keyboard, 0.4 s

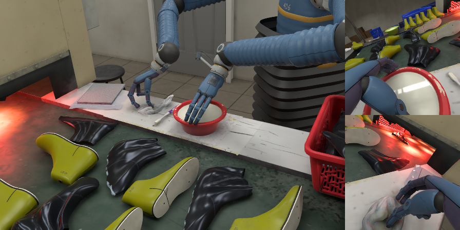R -165 675 1312, -8 95 -30, -99 -4 12, 43, tips 15 11 144, 24 69 142, 6 69 142, -9 31 70. L 38 624 1138, -39 92 10, 33 4 94, 116, tips 15 50 122, 23 -135 125, 6 -135 125, -11 -136 120. Camera 1452, -3 49 87, 100 7 0

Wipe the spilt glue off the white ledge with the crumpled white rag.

R> a23 s15 x3 thumb 0 1 0 L> d1 r1
